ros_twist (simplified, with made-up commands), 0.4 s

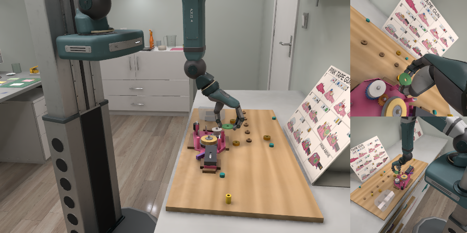R 522 86 92, 1 0 -100, 99 15 1, 35, tips 15 20 124, 24 70 125, 7 71 125. Base. Camera 771 -843 493, -41 84 -36, 90 43 -3

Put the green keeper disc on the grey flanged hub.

twist: {linear: {x: -0.120, y: -0.086, z: -0.033}, angular: {x: 0.01, y: 0.00, z: -0.16}}
gripper: {position: 0.021}
thumb: {thumb_x: 0.000, thumb_y: 0.000, thumb_z: 0.000}
index: {index_x: 0.000, index_y: 0.000, index_z: 0.000}
middle: {middle_x: 0.000, middle_y: 0.000, middle_z: 0.000}
cmd_vel: {linear: {x: 0.000, y: 0.000}, angular: {z: 0.000}}
